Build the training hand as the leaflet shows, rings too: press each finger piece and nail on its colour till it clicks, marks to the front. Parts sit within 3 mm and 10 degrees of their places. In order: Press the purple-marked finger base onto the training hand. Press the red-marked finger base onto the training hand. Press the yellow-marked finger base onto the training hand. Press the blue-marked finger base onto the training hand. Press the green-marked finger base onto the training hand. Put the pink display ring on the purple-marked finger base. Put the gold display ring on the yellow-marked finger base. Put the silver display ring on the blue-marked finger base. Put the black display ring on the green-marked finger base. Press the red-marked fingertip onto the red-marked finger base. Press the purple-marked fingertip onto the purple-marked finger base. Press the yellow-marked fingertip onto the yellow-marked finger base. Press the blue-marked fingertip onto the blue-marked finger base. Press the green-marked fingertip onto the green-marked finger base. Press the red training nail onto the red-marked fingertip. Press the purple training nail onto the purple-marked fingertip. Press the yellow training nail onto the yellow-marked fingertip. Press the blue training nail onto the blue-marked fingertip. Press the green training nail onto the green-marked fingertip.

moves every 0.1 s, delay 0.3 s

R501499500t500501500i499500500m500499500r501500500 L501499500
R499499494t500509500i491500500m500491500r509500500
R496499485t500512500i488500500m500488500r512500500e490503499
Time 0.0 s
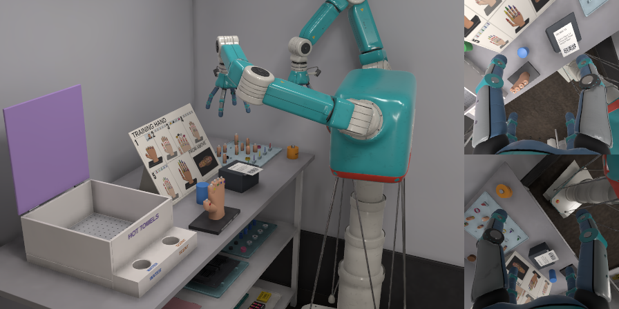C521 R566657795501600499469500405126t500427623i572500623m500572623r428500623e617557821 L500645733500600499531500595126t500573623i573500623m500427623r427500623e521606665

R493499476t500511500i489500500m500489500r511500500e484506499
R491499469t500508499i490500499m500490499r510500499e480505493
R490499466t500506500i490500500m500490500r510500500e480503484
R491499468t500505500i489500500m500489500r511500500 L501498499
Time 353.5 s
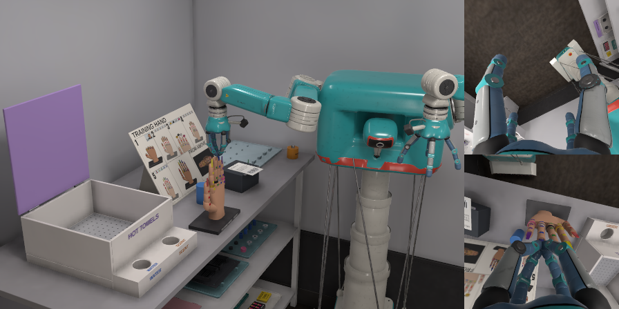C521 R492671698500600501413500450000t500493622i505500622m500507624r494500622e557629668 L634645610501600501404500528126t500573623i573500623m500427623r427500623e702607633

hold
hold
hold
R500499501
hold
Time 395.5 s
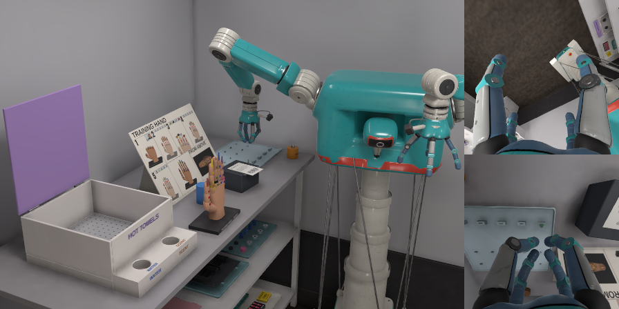C521 R521701809500600500406500467016t500485623i515500623m500515623r485500623e496597764 L634645610501600501404500528126t500573623i573500623m500427623r427500623e702607633

R500505500
R500501500
hold
hold
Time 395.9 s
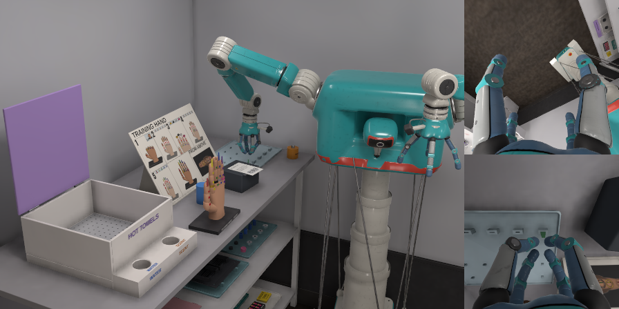C521 R521712809500600500405500468016t500485623i515500623m500515623r485500623e495604769 L634645610501600500404500528126t500573623i573500623m500427623r427500623e702607633

hold
R500504499t500499500
R500510498500501500500
R499514499
R499514499
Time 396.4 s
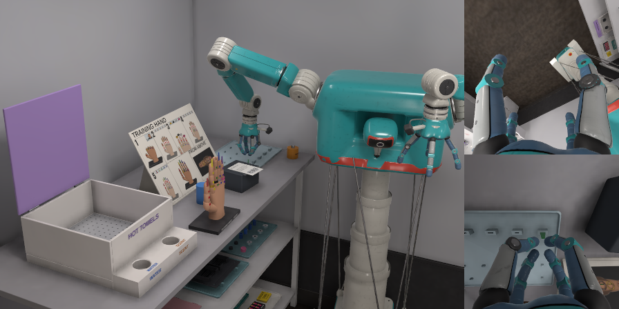C521 R521713809500600500405500468016t500485623i515500623m500515623r485500623e495604769 L634645610501600500404500528126t500573623i573500623m500427623r427500623e702607633

R500511500
R500507501
R500503500
hold
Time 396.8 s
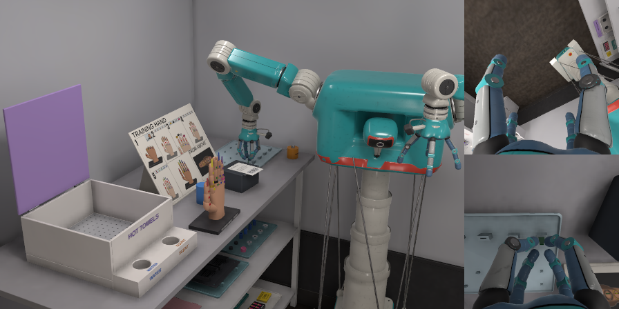C521 R521719808500600500405500469017t500484623i515500623m500515623r485500623e494608772 L634645610501600500404500528126t500573623i573500623m500427623r427500623e702607633

hold
hold
hold
R501499500
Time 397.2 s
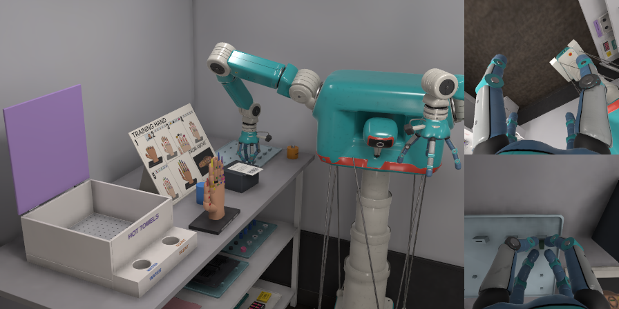C521 R521721808500600500405500469017t500484623i515500623m500515623r485500623e494610773 L634645610501600500404500528126t500573623i573500623m500427623r427500623e702607633

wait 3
Rt500505500i495500500m500495500r504500500
hold
Rt500505500i495500500m500495500r504500500
Rt500505500i495500500m500495500r505500500
Rt500505500i495500500m500495500r505500500
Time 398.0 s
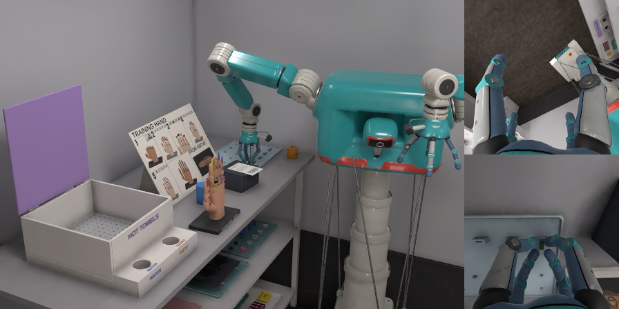C521 R521721808500600500405500469014t500486623i514500623m500514623r486500623e494610773 L634645610501600500404500528126t500573623i573500623m500427623r427500623e702607633

Rt500505500i495500500m500495500r505500500
Rt500505500i494500500r505500500
Rt500503498i495500497m500495497r504500498
Rt500506496i490500494m500490494r509500495
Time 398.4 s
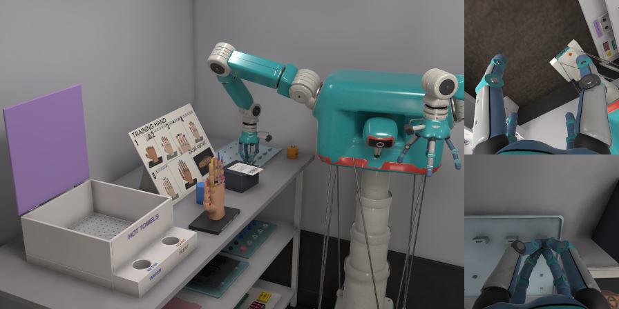C521 R521721808500600500405500469003t500492624i509500624m500509624r491500623e494610773 L634645610501600500404500528126t500573623i573500623m500427623r427500623e702607633

Rt500507495i489500492m500488493r511500493
hold
Rm500490494r509500494
Ri490500494
Re498503497
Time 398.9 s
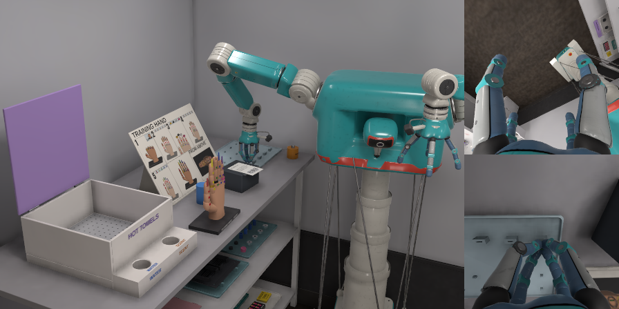C521 R521721808500600500405500469001t500493624i508500624m500508623r492500623e494610773 L634645610501600500404500528126t500573623i573500623m500427623r427500623e702607633

hold
hold
R500500499e498503498
Re497504496
hold
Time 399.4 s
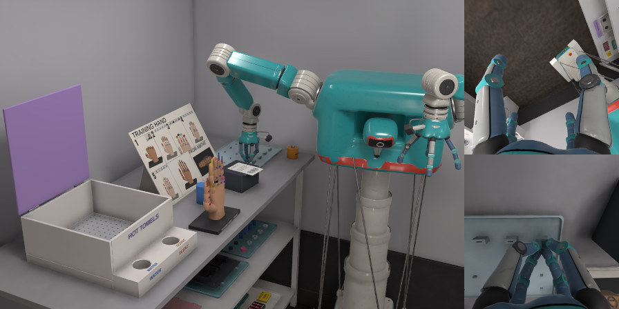C521 R521721808500600500405500469001t500493623i507500623m500507623r492500623e494610772 L634645610501600500404500528126t500573623i573500623m500427623r427500623e702607633

hold
Re498503497
hold
R501499501
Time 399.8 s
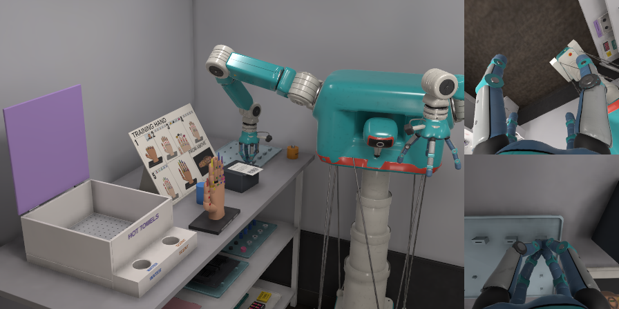C521 R521721808500600500405500469001t500493623i507500623m500507623r492500623e493611771 L634645610501600500404500528126t500573623i573500623m500427623r427500623e702607633

Re497504497
hold
Re496505495
R500500500
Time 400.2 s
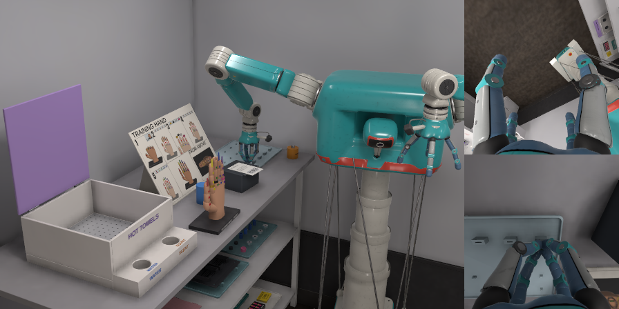C521 R521721808499600500405499469001t500493623i507500623m500507623r492500623e493612770 L634645610501600501404500528126t500573623i573500623m500427623r427500623e702607633

R501500500500500499500e497505496
R501495500
R501487501
R498477500e496497480
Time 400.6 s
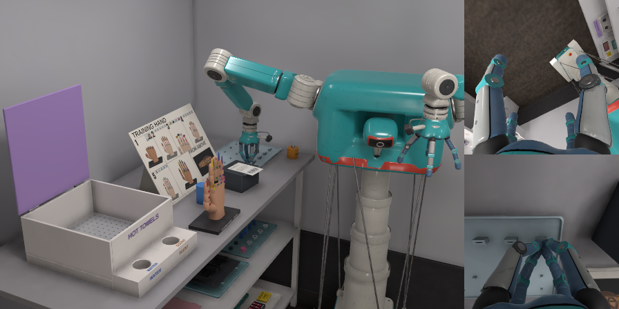C521 R521721808499600500405499469001t500493623i507500623m500507623r492500623e491614768 L634645610501600500404500528126t500573623i573500623m500427623r427500623e702606633

R495469499500499501500
R486465498
R476462498501500501500
R467462495
